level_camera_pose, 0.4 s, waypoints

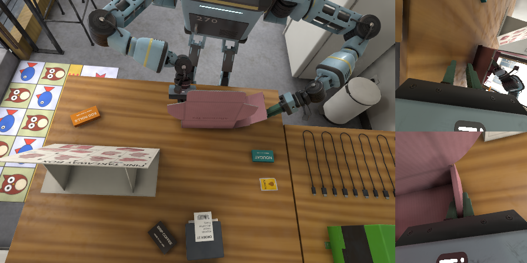R -1 857 473, 1 79 -62, -100 -1 -3, 9. L 381 853 487, -78 59 -20, -60 -80 -2, 25. Base. Camera 889, 7 91 41, 100 -8 0
R500714368501579438400499497009 L595713372422559480440420498025 B500500500

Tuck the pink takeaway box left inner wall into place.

R500715368501578437400499497005 L586711371422559480440420499051
